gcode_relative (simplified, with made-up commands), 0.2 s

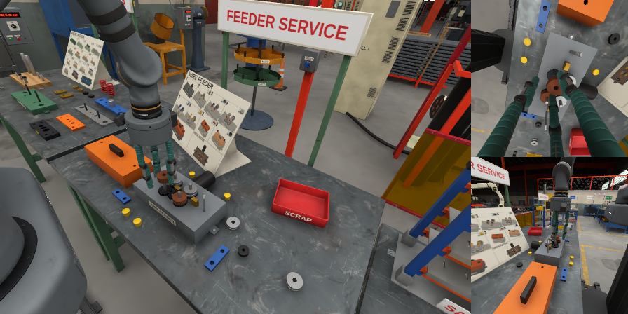R 388 175 947, 1 0 -100, 39 92 1, 47. Base. Camera 178 -286 1385, 60 53 -60, 70 -71 7

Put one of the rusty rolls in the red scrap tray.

G91 G1 X29.5 Y-23.6 Z6.0 A0.0 B0.0 C0.0 S36.1
